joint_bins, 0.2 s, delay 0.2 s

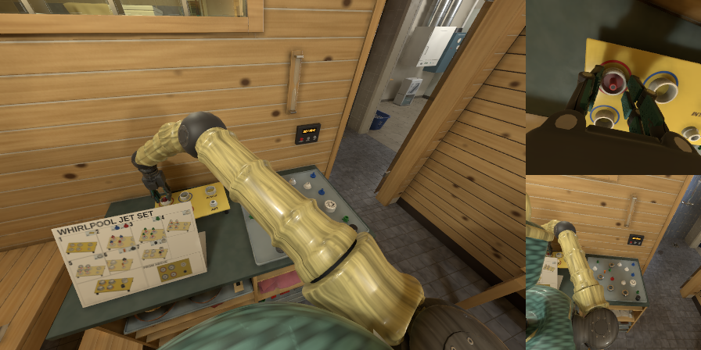R joints 106 -18 27 51 -25 -58 45, 890 213 93, 0 0 -100, -10 -100 0, 42. Torso joints 715. Base. Head -22 40. Camera 129 -31 753, 71 -28 -64, -37 -93 0

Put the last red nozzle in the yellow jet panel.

134 130 129 133 130 127 128 96 128 128 128 128 128 128
